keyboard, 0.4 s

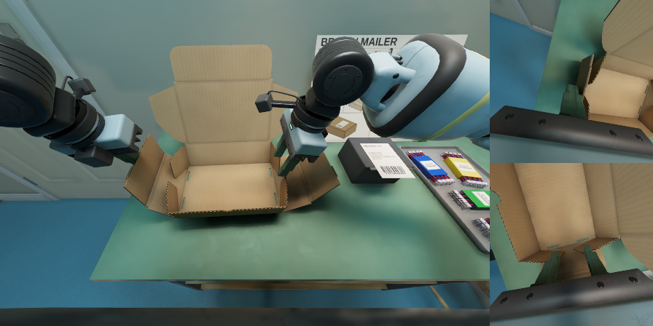R 85 298 257, -22 98 5, -5 -7 100, 47. L -232 277 241, 10 95 30, 99 -12 5, 0. Base. Head 0 50. Camera 389, 0 76 65, 100 0 0

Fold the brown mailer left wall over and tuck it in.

R> a3 f14 s4 k2 x30 L> d40 r12 w2 i10 q1 j6
